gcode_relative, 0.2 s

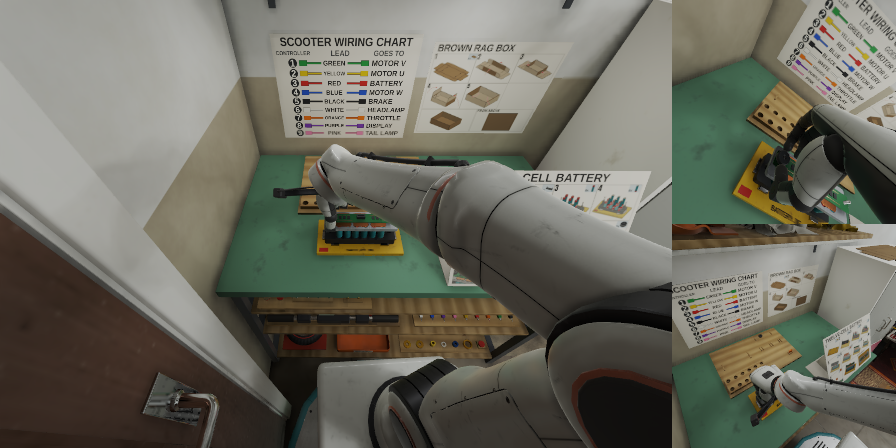R 521 141 96, 2 -1 -100, 100 -5 2, 15, tips 24 41 155, 25 92 156, 9 62 105, -14 57 94, -30 56 84. Base. Camera 19 153 635, 66 -4 -75, -5 -100 0

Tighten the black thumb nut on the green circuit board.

G91 G1 X0.0 Y0.0 Z0.0 A0.0 B0.3 C7.0 S15.2
